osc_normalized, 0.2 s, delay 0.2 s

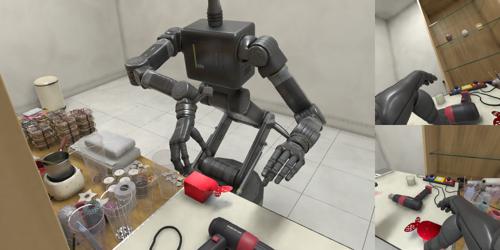R 537 273 133, 2 56 -83, 100 3 4, 89, tips 15 -5 124, 21 99 126, 4 98 125, -12 99 122, -27 96 106. L 511 475 147, 81 -15 -56, -58 -25 -78, 96, tips 15 12 123, 21 -106 124, 4 -106 125, -13 -107 122, -28 -104 102. Camera 1058 680 628, -67 -56 -49, -62 78 -5

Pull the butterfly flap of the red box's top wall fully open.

[-0.003, -0.025, 0.035, 0.000, 0.000, 0.000, -0.85, 0.000, 0.000, 0.000, 0.000, 0.000, 0.000, 0.000, 0.000, 0.000, 0.000, 0.000, 0.000, 0.000, 0.000, 0.000, 0.002, 0.013, 0.005, 0.000, 0.000, 0.000, -1.00, 0.000, 0.000, 0.000, 0.000, 0.000, 0.000, 0.000, 0.000, 0.000, 0.000, 0.000, 0.000, 0.000, 0.000, 0.000]
